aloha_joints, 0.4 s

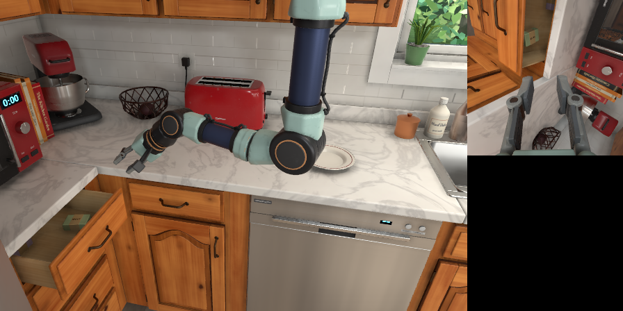R joints 15 -8 102 12 -45 60, 461 -91 307, 76 -5 -64, 64 20 74, 32. Torso joints 607. Camera -15 637 800, 19 -85 -50, -98 -22 1
[0.268, -0.135, 1.778, 0.212, -0.792, 1.043, 0.33, 0.607]

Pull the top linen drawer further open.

[0.172, -0.128, 1.671, 0.246, -0.596, 1.255, 0.33, 0.607]
